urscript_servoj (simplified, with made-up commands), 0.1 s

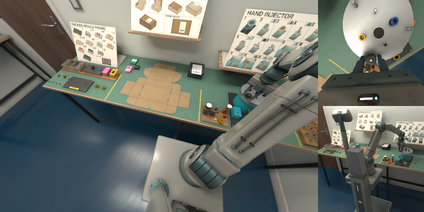R joints 32 26 3 97 -1 57 9, 506 -249 132, 0 1 -100, -61 -79 -1, 38. Torso joints 464. Base. Camera -10 168 635, 51 14 -85, 26 -97 0
servoj([0.5517, 0.4493, 0.0510, 1.6993, -0.0129, 1.0025, 0.1532])
rq_move(167)
set_torso([0.464])
set_base([0.000, 0.000, 0.0000])

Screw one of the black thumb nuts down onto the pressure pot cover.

servoj([0.6500, 0.4535, 0.1795, 1.6981, -0.0760, 1.0061, -0.2748])
rq_move(168)
set_base([0.000, 0.000, 0.0001])
